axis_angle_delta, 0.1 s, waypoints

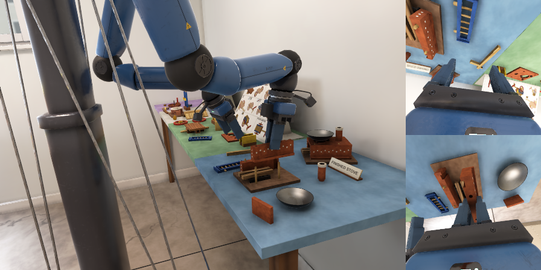R 403 13 125, -20 -3 -98, 16 -99 0, 17. L 328 210 118, 42 14 -90, -31 95 0, 78. Base. Camera 154 -698 376, 7 96 -27, 99 -10 -9

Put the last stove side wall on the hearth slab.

right position: -0.4 0.2 -1.2; rotation: 0.60 0.37 0.71 0.4; gripper: 1.0
left position: 0.0 -0.1 0.1; rotation: 0.05 0.93 -0.36 0.9
base: 0.0 0.0 0.0
